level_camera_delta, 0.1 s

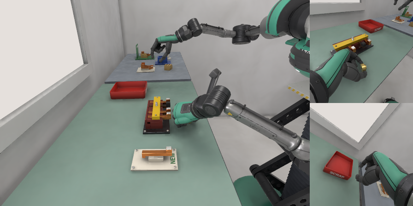R 0 207 958, -42 90 6, -89 -43 15, 15, tips 15 25 124, 15 68 125, 6 44 74, -10 40 66, -21 39 60. L 104 358 613, 25 78 57, 92 -1 -39, 15, tips 15 -27 125, 15 -69 125, 6 -44 74, -10 -40 66, -21 -39 59. Base. Camera 378, -2 43 90, 100 5 0

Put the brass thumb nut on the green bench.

R500500500500500500499t500500500i500500500r500500500l500500500 L500500500500500500485t501487496i501511497m500500497r500500497l500500498 B500500500
